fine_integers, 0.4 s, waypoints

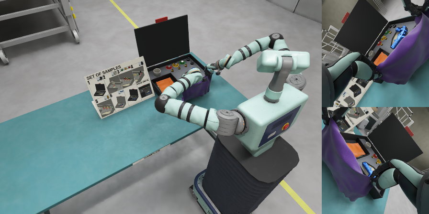R 519 -80 185, 9 2 -100, 98 20 9, 0, tips 13 37 102, 19 47 104, 4 46 103. L 519 116 185, 10 5 -99, -98 18 -9, 0, tips 13 -34 105, 18 -41 105, 5 -41 105. Base. Camera -321 802 1180, 57 -34 -75, -52 -85 0
51851,-8017,18464,19471,23870,1104,0,1301,3730,10168,1874,4660,10441,398,4562,10316,51935,11589,18487,-19463,23276,-388,0,1345,-3376,10520,1830,-4103,10518,462,-4107,10534,0,0,0

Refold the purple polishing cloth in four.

40714,-7971,7920,18429,23945,2167,0,1428,4739,9704,1735,3715,10047,413,4414,10261,40829,11582,7891,-18422,23382,-1492,44,1505,-5599,9545,1610,-2752,9893,429,-3432,10228,-11,3,0
